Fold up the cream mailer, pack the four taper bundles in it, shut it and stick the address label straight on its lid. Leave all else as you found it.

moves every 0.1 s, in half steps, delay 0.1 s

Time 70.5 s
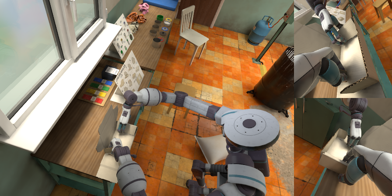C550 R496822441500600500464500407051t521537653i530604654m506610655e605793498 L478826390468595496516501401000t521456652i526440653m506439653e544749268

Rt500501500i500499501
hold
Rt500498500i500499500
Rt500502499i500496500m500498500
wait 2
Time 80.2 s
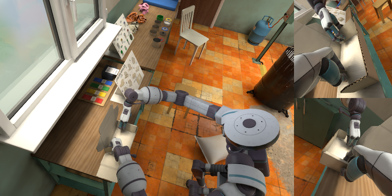C550 R497820444500600500464500407015t523558648i530592654m506595654e606792500 L478826391468595496516501401000t522457652i527439654m506438654e544749268

R497516504 L497508495i499500499m500500499
L496488495t500500499i499499499m500499499e500484500
L496464497t500500499m500499500e501474497
L503438501t500502499i499496500m501497500e504468494
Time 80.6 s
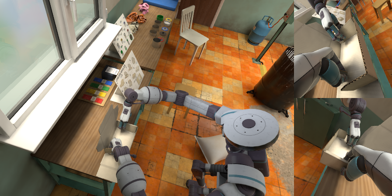C550 R497821445500600499464499407013t524561647i530592654m506596654e606792500 L478823390469595495516500401002t521459652i526437653m506436654e544746267

Rt502515493i499484497m500496499 L510430502t500507500i500489501m501490500e504468494
L517416503t500511501i501484501m500485500e507460488
L528410507t500515501i502485501m499487501e506460490
L535418517506496499500t500512501i503485501m499486501e509464487
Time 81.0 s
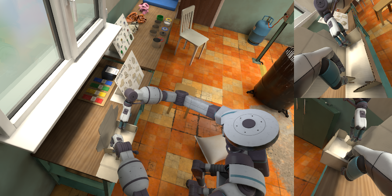C550 R497821445500600499464499407012t523561647i530592654m505595654e607792500 L482806391469595495516500401028t521470653i526422654m506422654e545739265

R500514500 L544446528513490496500t500510501i503487501m499487501
L551476538524484495500t500509500i502487501m500487500
L556494547529478495500t500509500i501488500m500488500
L560504551531478494500t500510500i501489500m500489500
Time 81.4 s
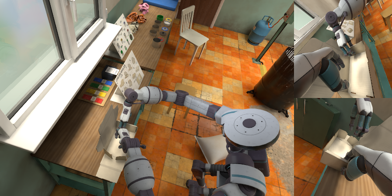C550 R497821445500600499464499407012t523562647i529592654m505596654e607792500 L492798398471595506526514405057t521483653i529406655m506406655e547738262

L562504555531478494500i501492500m500492500
L561504553531478496500t501503500
L560504551534478497500e498568505
L562506550533478495500t500498500e498578505
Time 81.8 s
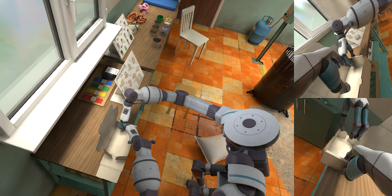C550 R497821445500600499464499407012t523562647i529592654m505596654e607792500 L505798410471593522541533415071t521489653i530398655m506398655e546749263

L561506553531478496500t500498500e496586520
L557510555530480497500t500498500e495590531
L549518556526482499500e495590540
Rt502515493 L532538553517488499500e494576547
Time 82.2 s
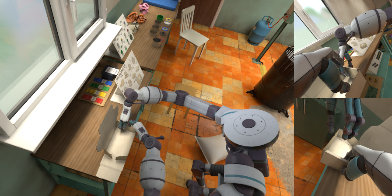C550 R497821445500600499464499407012t523562647i529592654m505596654e607792500 L516799422469588537553548430069t521487653i530398655m506398655e545766268

L513554551
L498558538
L493550523
L494530510
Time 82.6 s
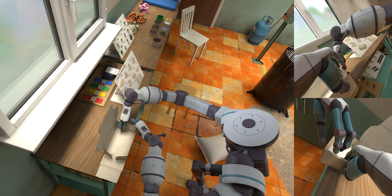C550 R497821445500600499464499407012t523562647i529592654m505596654e607792500 L518809430469587539555550433069t521487653i530398655m506398655e544776276

hold
hold
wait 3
L500500500
L500498500
